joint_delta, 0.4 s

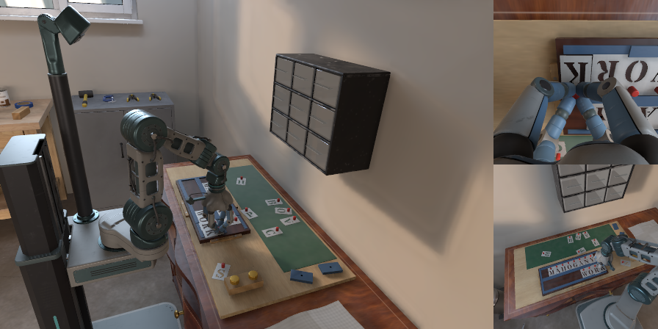R joints 61 -81 -5 136 1 46 -25, 389 -57 54, 4 0 -100, 71 70 3, 7, tips 0 -12 157, 12 0 157, 0 13 157, -13 0 157. Torso joints 511. Base. Camera 91 -989 775, 36 83 -43, 93 -37 4

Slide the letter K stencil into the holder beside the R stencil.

R492514520486488517502493t500508496i487499493m500490495r512499494
